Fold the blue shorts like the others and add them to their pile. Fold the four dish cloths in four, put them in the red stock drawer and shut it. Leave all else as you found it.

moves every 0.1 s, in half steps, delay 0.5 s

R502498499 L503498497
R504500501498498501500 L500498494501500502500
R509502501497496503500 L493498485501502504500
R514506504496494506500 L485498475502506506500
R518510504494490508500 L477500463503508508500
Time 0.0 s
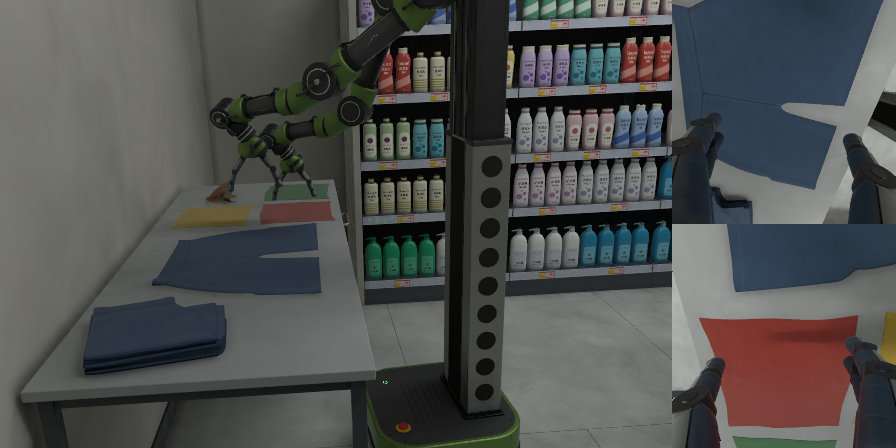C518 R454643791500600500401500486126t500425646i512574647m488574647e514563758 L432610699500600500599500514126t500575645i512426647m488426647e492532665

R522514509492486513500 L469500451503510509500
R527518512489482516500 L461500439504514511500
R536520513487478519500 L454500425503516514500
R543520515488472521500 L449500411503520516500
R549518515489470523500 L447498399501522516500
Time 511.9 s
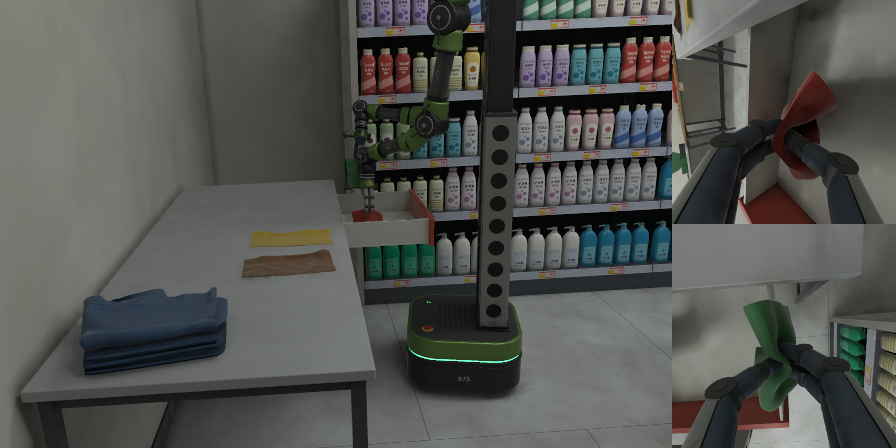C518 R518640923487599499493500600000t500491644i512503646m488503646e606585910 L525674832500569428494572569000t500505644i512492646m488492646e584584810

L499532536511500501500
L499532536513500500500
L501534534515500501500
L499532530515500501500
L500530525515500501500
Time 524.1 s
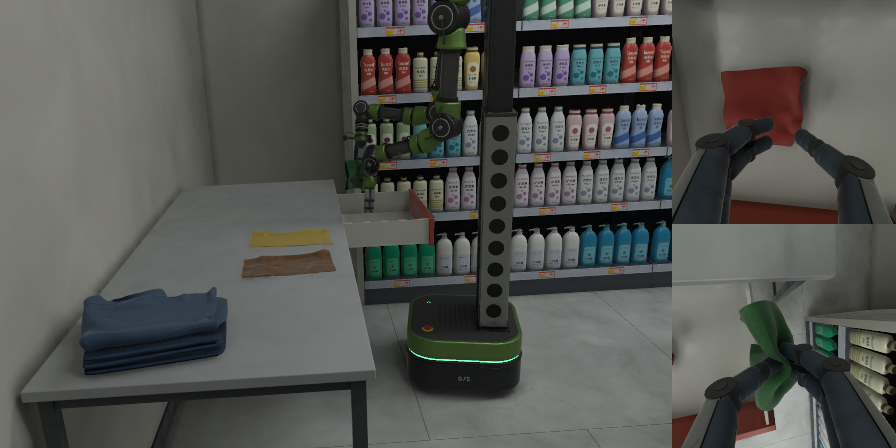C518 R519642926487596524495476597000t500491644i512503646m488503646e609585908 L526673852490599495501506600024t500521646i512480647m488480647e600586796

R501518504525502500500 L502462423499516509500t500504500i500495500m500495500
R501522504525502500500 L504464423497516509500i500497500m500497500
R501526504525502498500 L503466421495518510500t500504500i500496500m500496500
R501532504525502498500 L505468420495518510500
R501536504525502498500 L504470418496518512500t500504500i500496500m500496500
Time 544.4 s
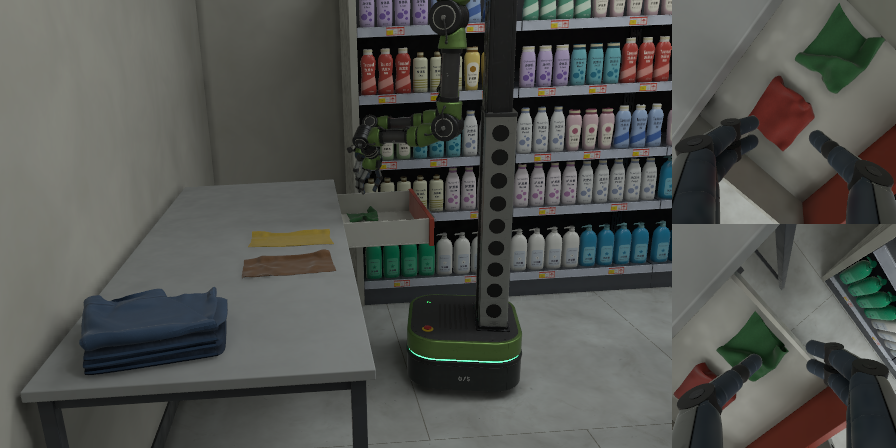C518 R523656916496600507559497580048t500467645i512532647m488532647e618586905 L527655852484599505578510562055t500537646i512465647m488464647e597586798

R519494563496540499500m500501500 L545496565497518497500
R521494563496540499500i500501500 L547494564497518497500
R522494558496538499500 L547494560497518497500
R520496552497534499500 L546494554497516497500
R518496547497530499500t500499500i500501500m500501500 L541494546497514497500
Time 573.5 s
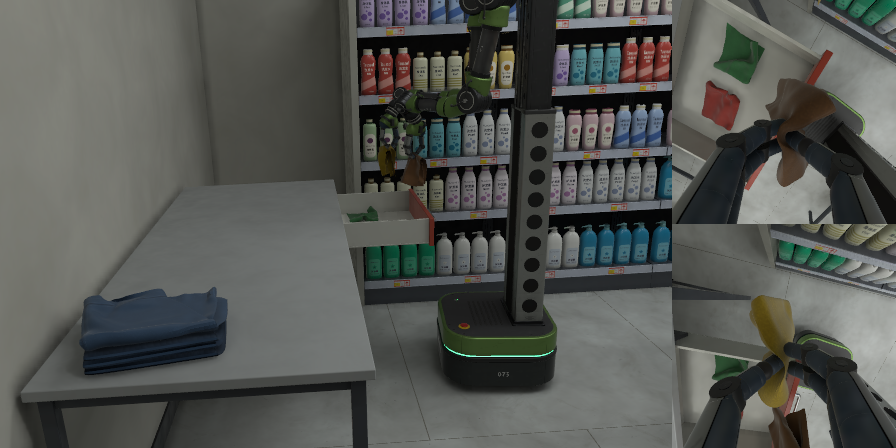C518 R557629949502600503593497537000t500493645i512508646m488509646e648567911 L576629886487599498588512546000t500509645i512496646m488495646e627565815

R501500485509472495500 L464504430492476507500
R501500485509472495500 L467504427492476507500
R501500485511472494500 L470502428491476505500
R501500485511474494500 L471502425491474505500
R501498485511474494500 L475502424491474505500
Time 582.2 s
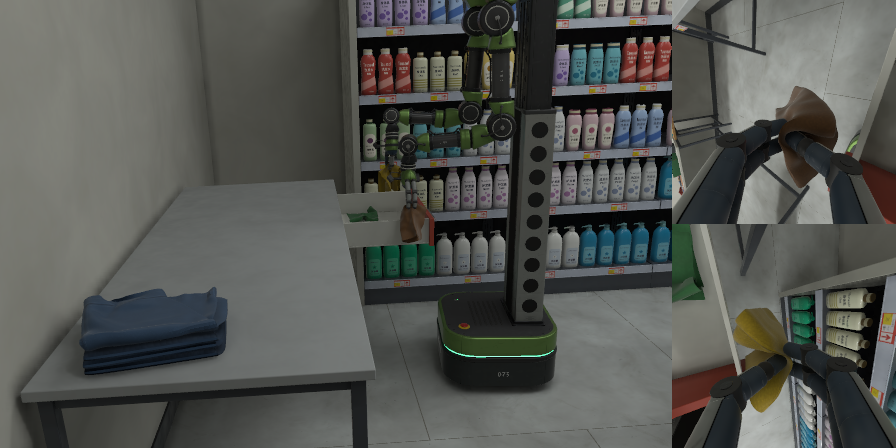C518 R555649930494591542495458591000t500495644i512508646m488508646e643588912 L564659791501574433495567574000t500509644i512496646m488495646e647588799

L498512551
L500512551
L500512551502500499500
L499514549504500499500
L501516546506500500500
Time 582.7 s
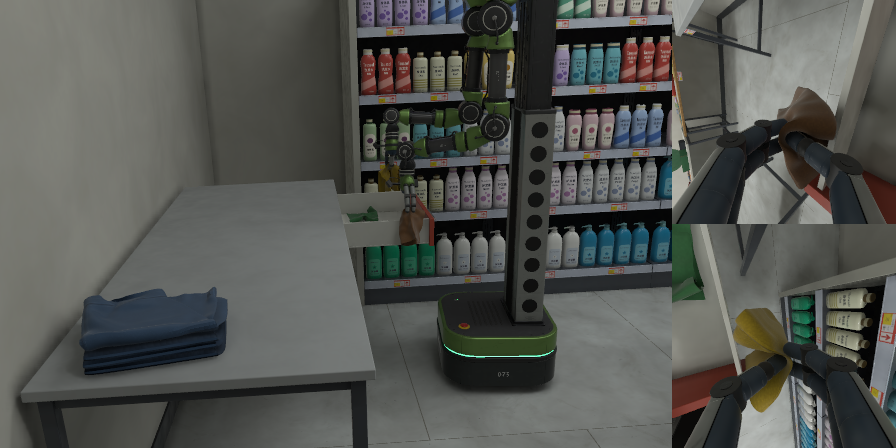C518 R555649930494591542495458591000t500495644i512508646m488508646e643588912 L563665800501571430495570571000t500509644i512496646m488495646e642588800

L499518542
L500518538504500501500
L500518532504500501500
L500516525
L500514519504500501500
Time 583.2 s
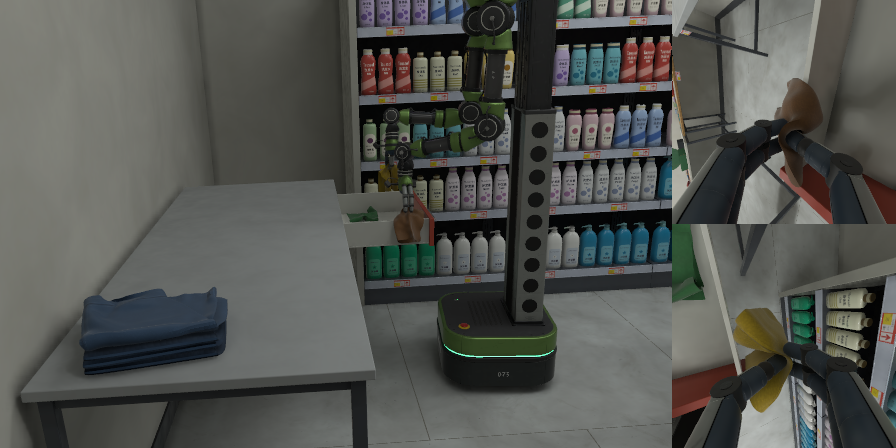C518 R555649930494591542495458591000t500495644i512508646m488508646e643588912 L563668810501572430495570571000t500509644i512496646m488495646e637588802

L500510513
L503506508
hold
hold
hold
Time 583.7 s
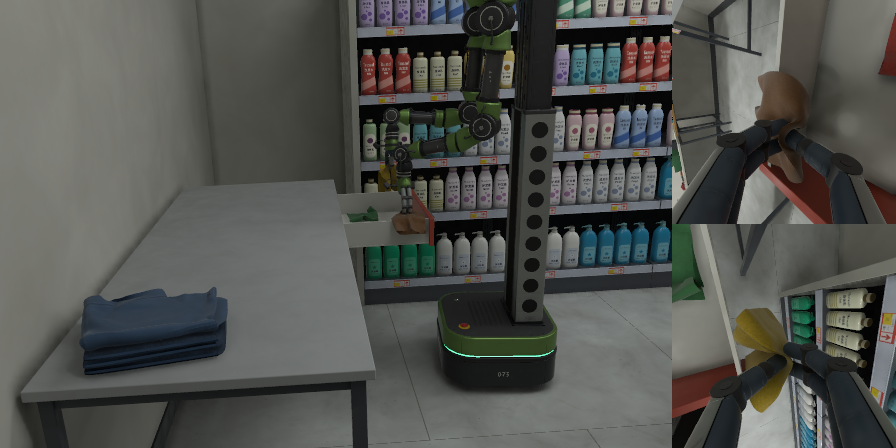C518 R555649930494591542495458591000t500495644i512508646m488508646e643588912 L562671817500573432495568573000t500509644i512496646m488495646e634588804

hold
hold
hold
hold
hold
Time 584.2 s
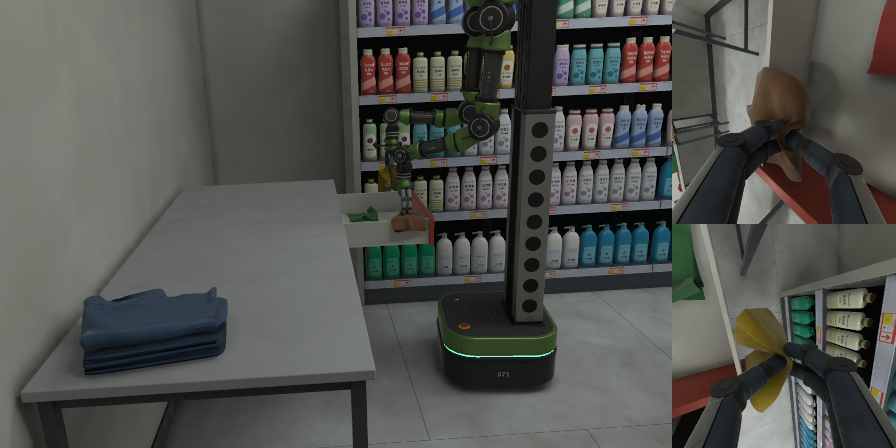C518 R555649930494591542495458591000t500495644i512508646m488508646e643588912 L562673818500574433495567574000t500509644i512496646m488495646e634588804

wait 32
L500500500502500499500
L501500502504500501500
L501500504509500501500
L501500504513500500500
L502500506517500501500
L502500506519500500500
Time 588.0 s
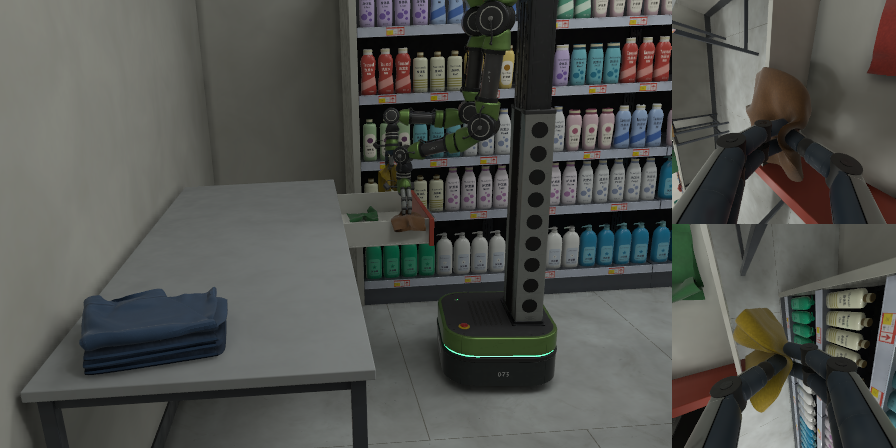C518 R555649930494591542495458591000t500495644i512508646m488508646e643588912 L562673818500574433495567574000t500509644i512496646m488495646e634588804

L501500508524500503500
L501500508526500502500
L501502508528500503500
L501502510530500501500
L501502510530500503500
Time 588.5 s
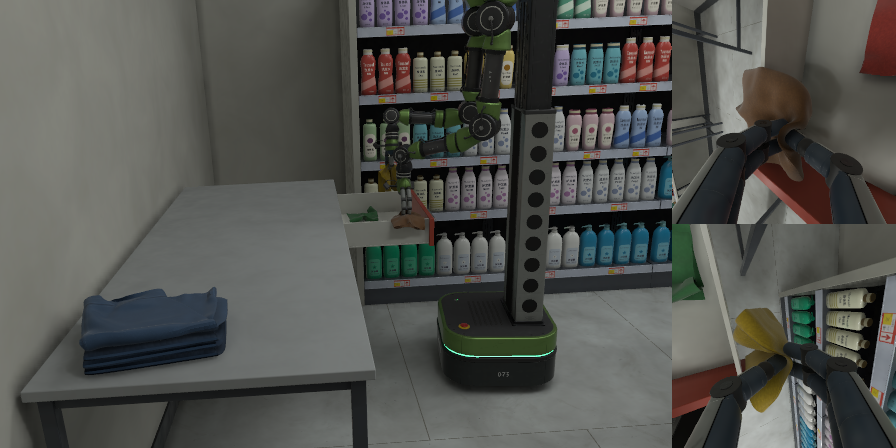C518 R555649930494591542495458591000t500495644i512508646m488508646e643588912 L562673819500579439494561579000t500509644i512496646m488495646e636588803

L501502510530500501500
L501502510530500503500
L499502511528500503500
L501502508528500501500
L503502508523500501500
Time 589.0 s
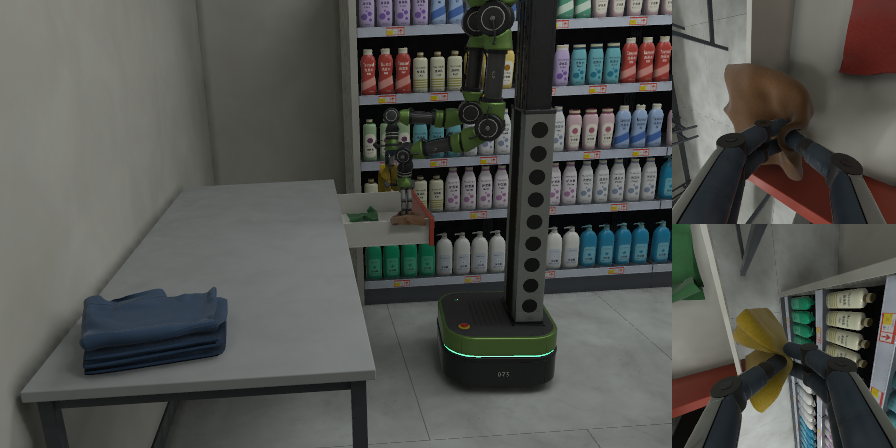C518 R555649930494591542495458591000t500495644i512508646m488508646e643588912 L562673822499589455494545589000t500509644i512496646m488495646e640588801

L502502506522500501500
L502500506518500503500
L501500504513500502500
L501500504511500501500
hold
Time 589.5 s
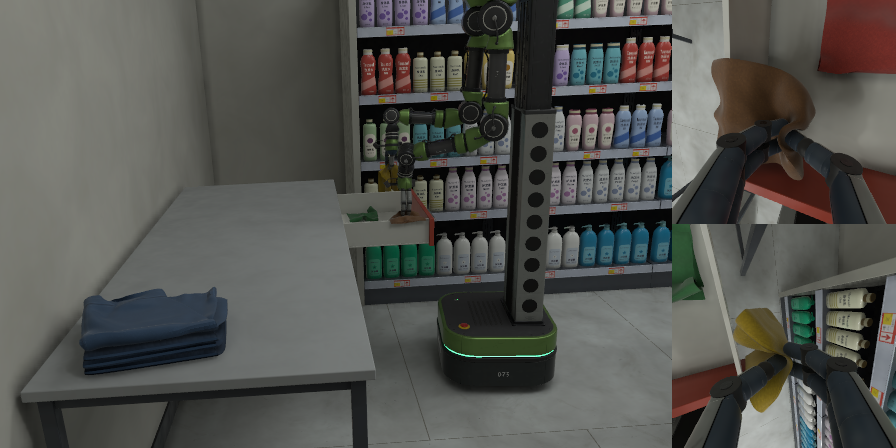C518 R555649930494591542495458591000t500495644i512508646m488508646e643588912 L562674824498597474494526596000t500509644i512496646m488495646e643588800

hold
hold
hold
hold
hold
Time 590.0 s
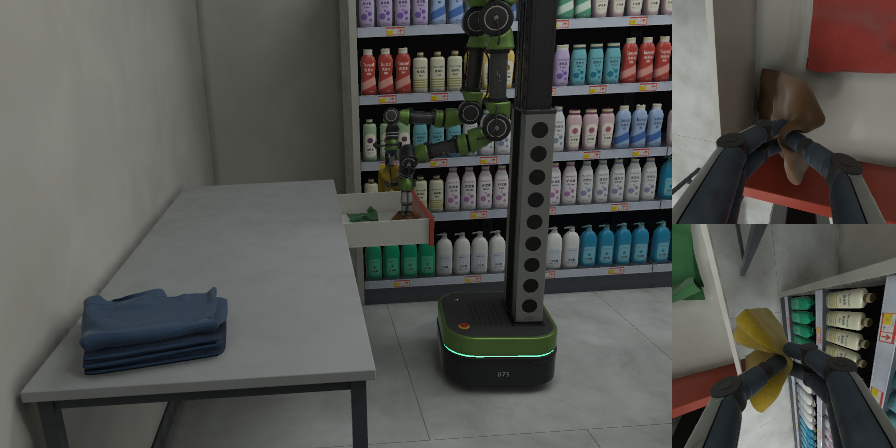C518 R555649930494591542495458591000t500495644i512508646m488508646e643588912 L562675826497599485493515599000t500508644i512496646m488496646e644588800

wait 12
L501500502
L499502504500496500500
L501504508501492502500
L500506513503490501500
L501510516503488501500
L500510519503484501500
L500512519503482501500
L499512522503482503500
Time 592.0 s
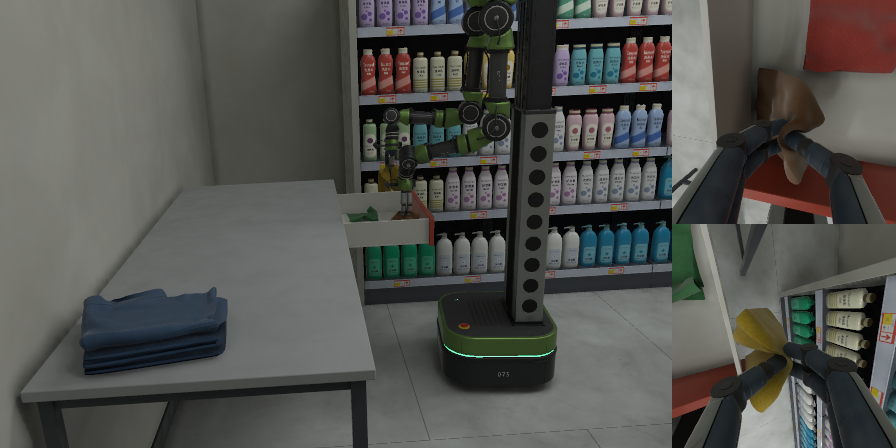C518 R555649930494591542495458591000t500495644i512508646m488508646e643588912 L561675826498599486492514599000t500508644i512496646m488496646e644588800

L499512522503482503500
L499512522503482503500
L499512522503482501500
L501512521504482501500
L500512519503484501500
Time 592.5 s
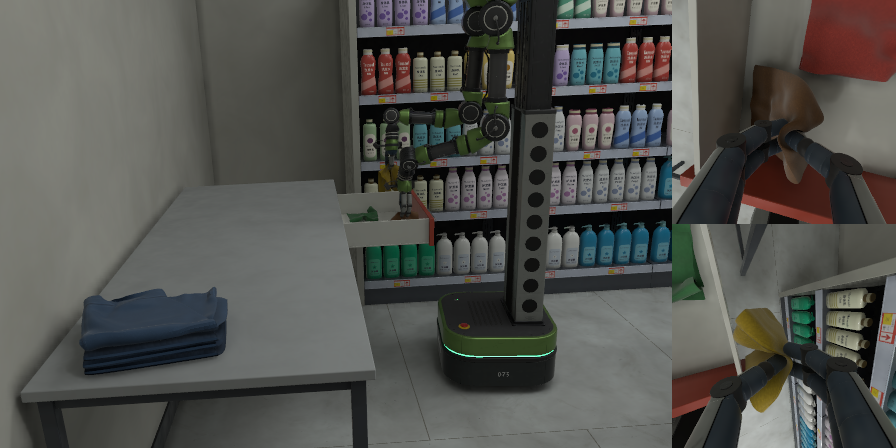C518 R555649930494591542495458591000t500495644i512508646m488508646e643588912 L561678830498599487481512597000t500508644i512496646m488496646e643588800

L501510516503486501500
L500508513503490501500
L501506510503492501500
hold
hold
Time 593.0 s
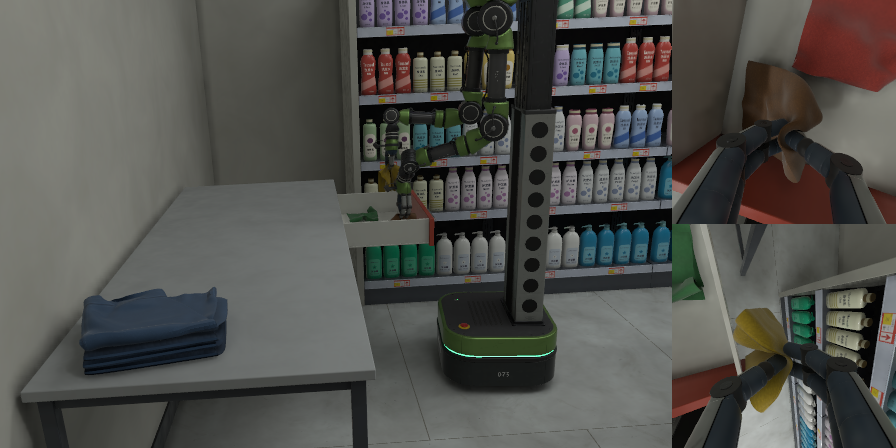C518 R555649930494591542495458591000t500495644i512508646m488508646e643588912 L561680835499599489469510594000t500508644i512496646m488496646e642588800

hold
hold
hold
hold
hold
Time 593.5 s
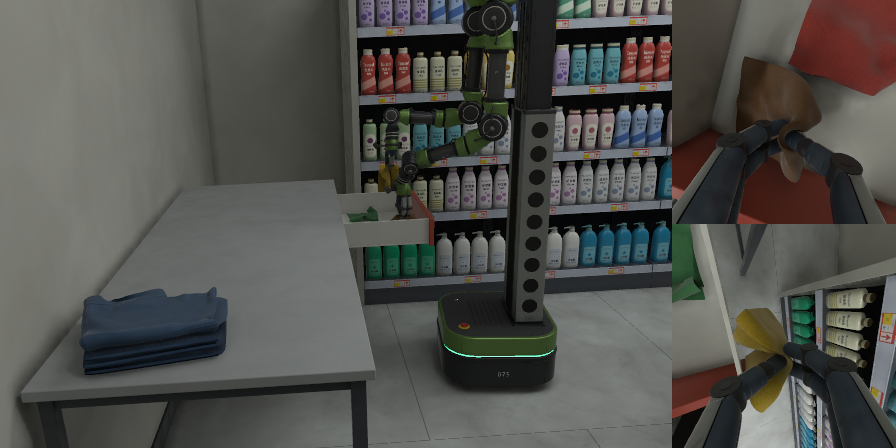C518 R555649930494591542495458591000t500495644i512508646m488508646e643588912 L560682837499600490464509593000t500508644i512496646m488496646e642588800

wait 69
L501500502498500501500
L501504502497500499500
L499508504495500497500
L500512506495500497500
L499514509495500497500
L499518511492500496500
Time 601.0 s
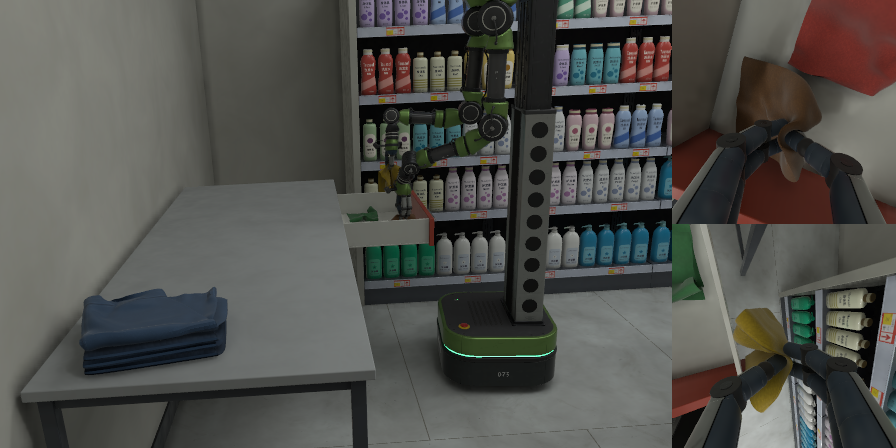C518 R555649930494591542495458591000t500495644i512508646m488508646e643588912 L560682837499599490464509593000t500508644i512496646m488496646e642588800

L499522511492502494500
L498524513490502495500
L497524511487502494500
L499524511485502494500
L499522511485502492500
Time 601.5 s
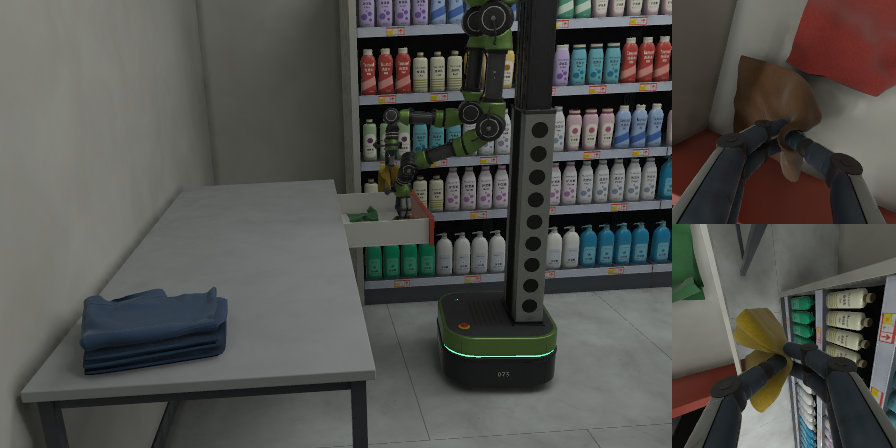C518 R555649930494591542495458591000t500495644i512508646m488508646e643588912 L560684838501599486464513592000t500508644i512496646m488495646e638588802

L499522509483502493500
L501520508483504493500
L500516506485504492500
L501512504487502494500
L501510502490502495500
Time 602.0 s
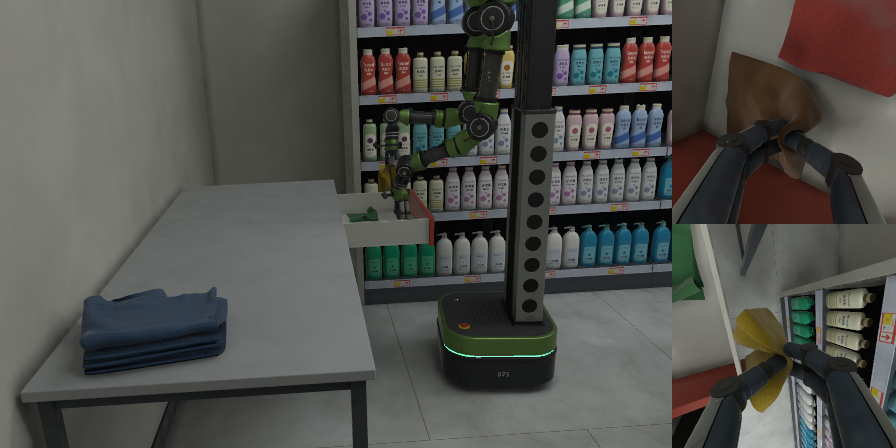C518 R555649930494591542495458591000t500495644i512508646m488508646e643588912 L560689840505597477466523591000t500508644i512496646m488495646e631587805

L501508502492502496500
L501506502493502498500
hold
L502502499497500499500
hold
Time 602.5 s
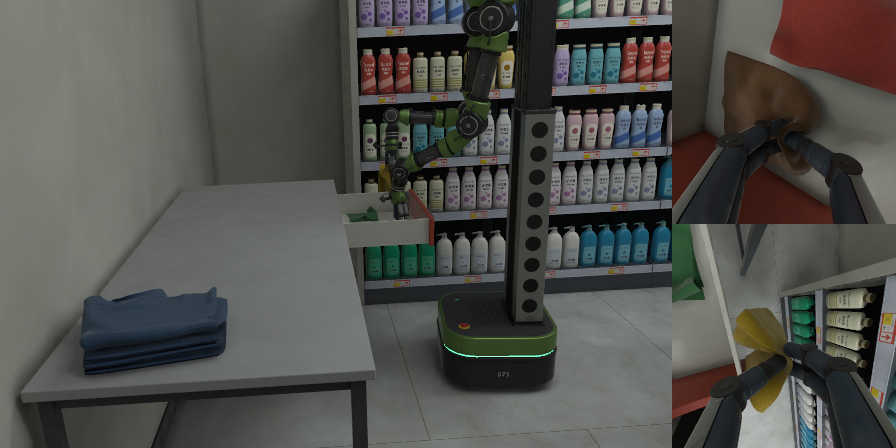C518 R555649930494591542495458591000t500495644i512508646m488508646e643588912 L559693841509594467469534589000t500508644i512496646m488495646e623586810

L501502497
hold
hold
L501496497503500501500
L503492495505500503500
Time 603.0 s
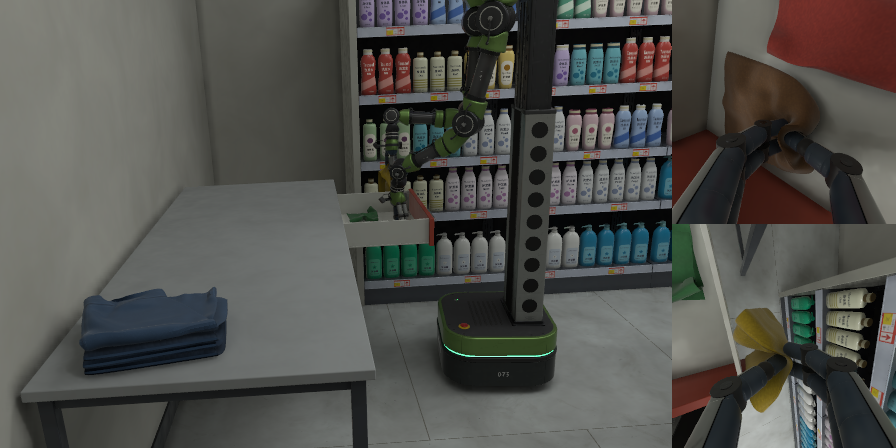C518 R555649930494591542495458591000t500495644i512508646m488508646e643588912 L559694842510593464471537588000t500508644i512496646m488495646e621585812

L503486495509500503500
L504480492511500503500
L502472493516500503500
L502466493519500506500
L503458491522500508500
L503454491524500509500
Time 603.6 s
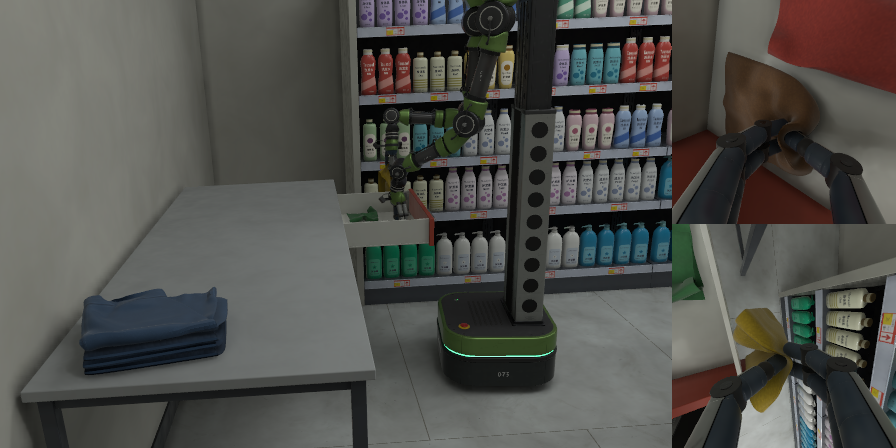C518 R555649930494591542495458591000t500495644i512508646m488508646e643588912 L559693841509594466470535589000t500508644i512496646m488495646e623586810

L503450489523500507500
L503450489523502507500
L503448489522502508500
L503448489521504506500
L503448489519504506500
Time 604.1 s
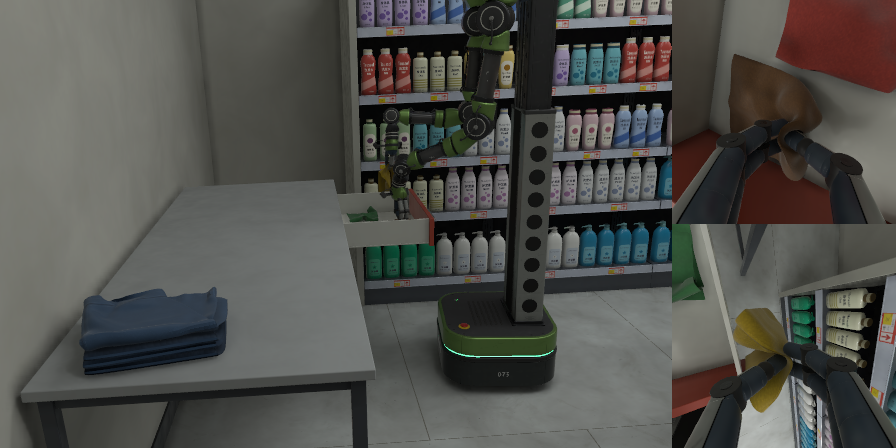C518 R555649930494591542495458591000t500495644i512508646m488508646e643588912 L560686840505598479469522593000t500508644i512496646m488495646e632588804

L503450489519504506500
L503454491519504506500
L503458491516504505500
L502464493514504504500
L502470493511502503500
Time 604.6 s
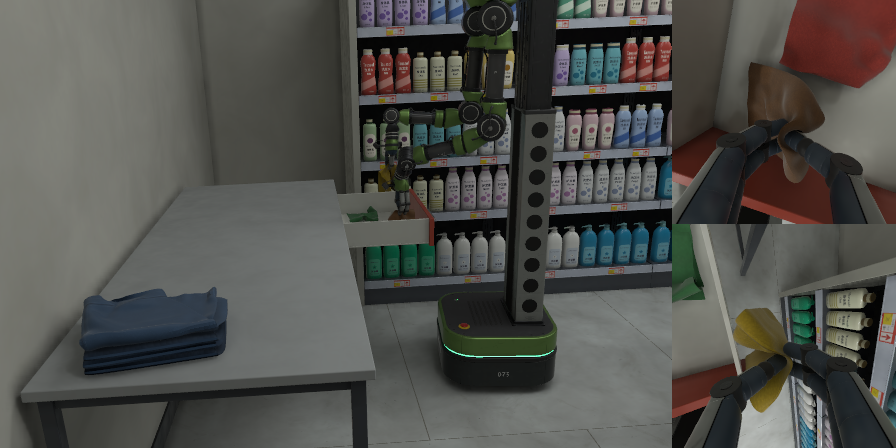C518 R555649930494591542495458591000t500495644i512508646m488508646e643588912 L560675838501600494470506595000t500508644i512496646m488496646e642588800

L501476496509502503500
L501482497
L501488497
hold
hold
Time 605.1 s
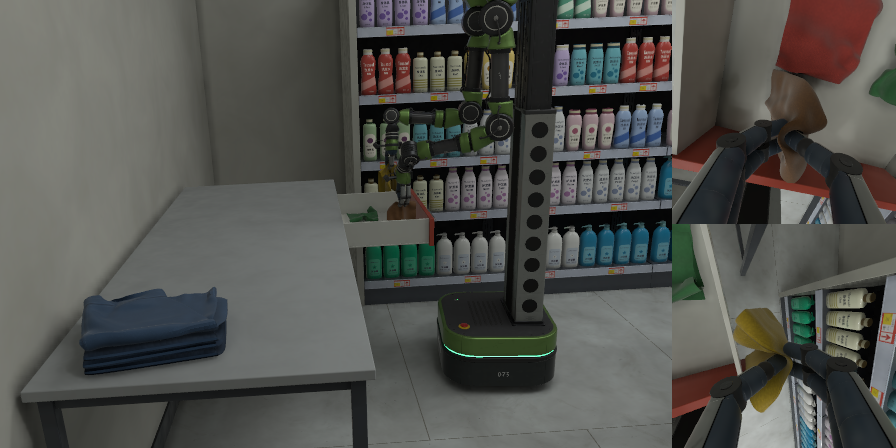C518 R555649930494591542495458591000t500495644i512508646m488508646e643588912 L560667837497600506473494596000t500508644i512496646m488496646e647588799

hold
hold
hold
hold
hold
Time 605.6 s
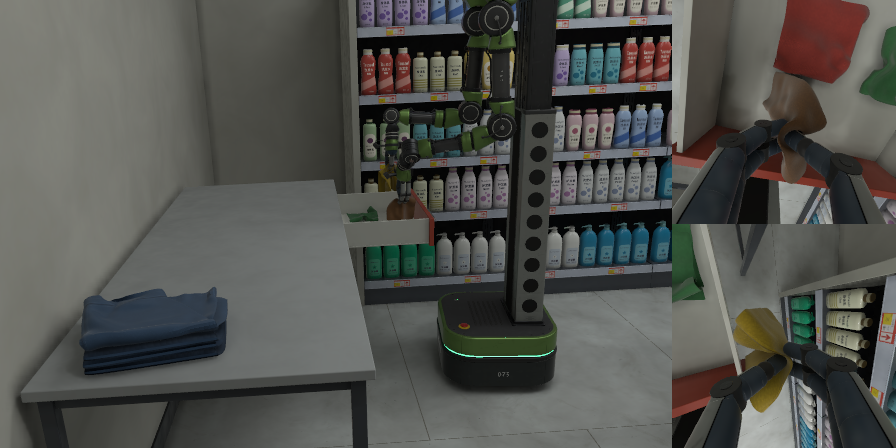C518 R555649930494591542495458591000t500495644i512508646m488508646e643588912 L560665836496600508473491596000t500508644i512496646m488496646e648588799

hold
hold
hold
hold
hold
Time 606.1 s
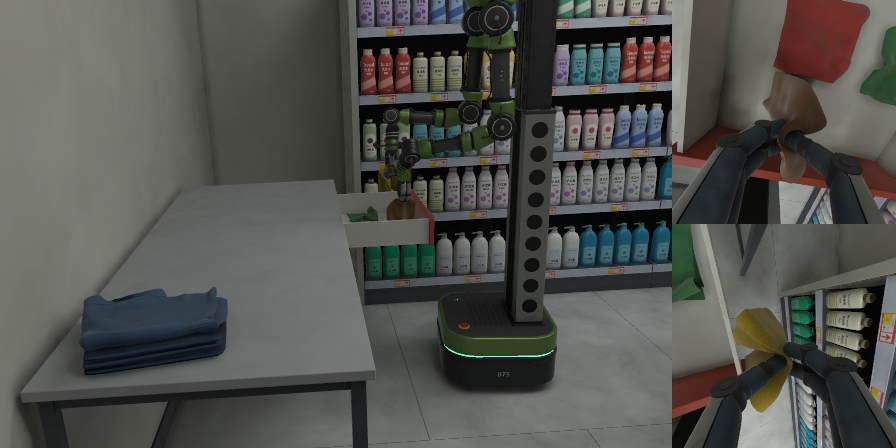C518 R555649930494591542495458591000t500495644i512508646m488508646e643588912 L560665836496600508473491596000t500508644i512496646m488496646e648588799

hold
hold
hold
hold
hold
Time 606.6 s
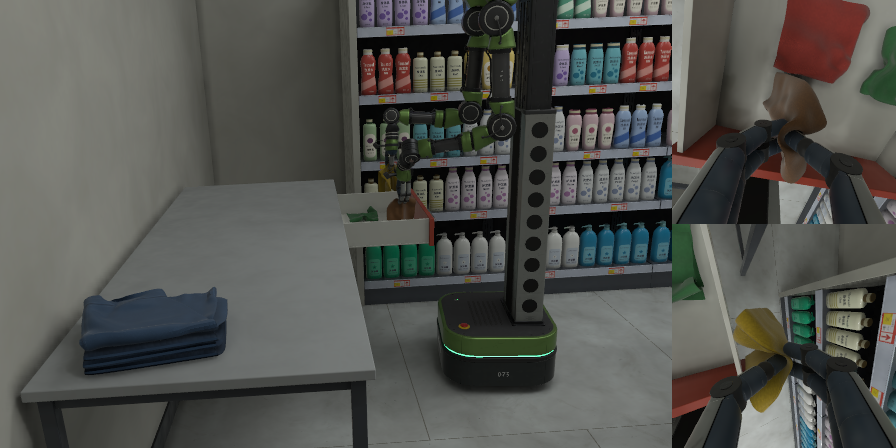C518 R555649930494591542495458591000t500495644i512508646m488508646e643588912 L560665836496600508473491596000t500508644i512496646m488496646e648588799

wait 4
R505498503501500502500 L501494504
R509498503 L503488509503502501500
R515500508 L503478516
R521500512499498503500 L503472522503504501500
R527500516 L501462529503504501500
R532500519499500504500 L501456535503506501500
R537500521499500504500 L500448544505508503500
R542502524499500504500 L503446552505508503500
R543500528497498505500 L503446558505508503500
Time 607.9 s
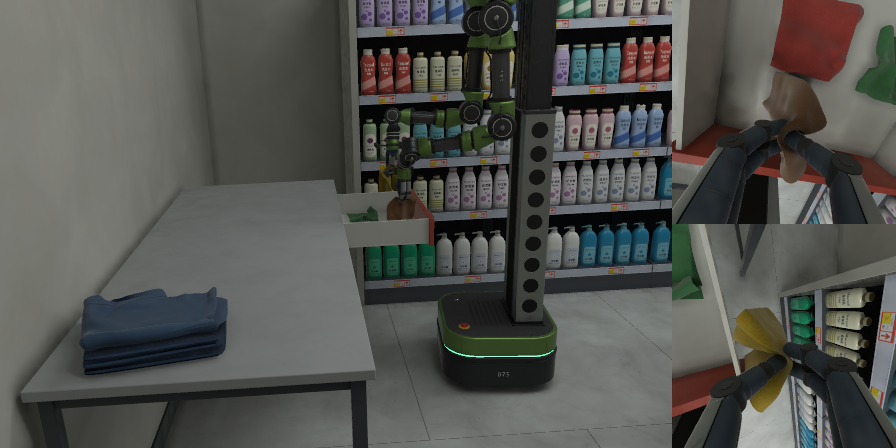C518 R557649931493591542495458591000t500495644i512508646m488508646e645588911 L560662839496599509474490596000t500508644i512496646m488496646e649588799

R546500529497498505500 L501450561505508503500
R546500529498498507500 L502458563505508503500
R546500529 L500464563505508503500
R547500527499500504500 L499468566507508502500
R545500527499500504500 L498472568509506501500
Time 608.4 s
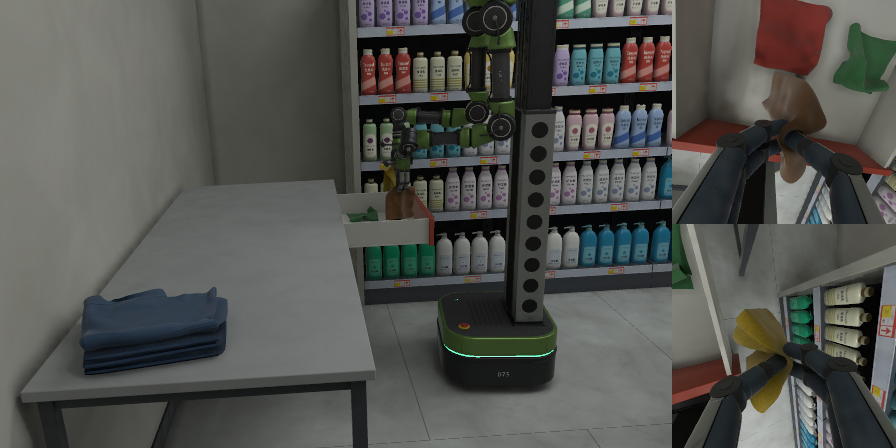C518 R564649936491591541496459591000t500495644i512508646m488508646e653588910 L560653848495599512479488597000t500508644i512496646m488496646e648588798

R545500527500498506500 L498474570509506501500
R546500529500498506500 L499476572509506501500
R547500528500498506500 L499476574509506501500
R547500528497500505500 L500478576511506501500
R545500527497500505500 L499480578511506501500
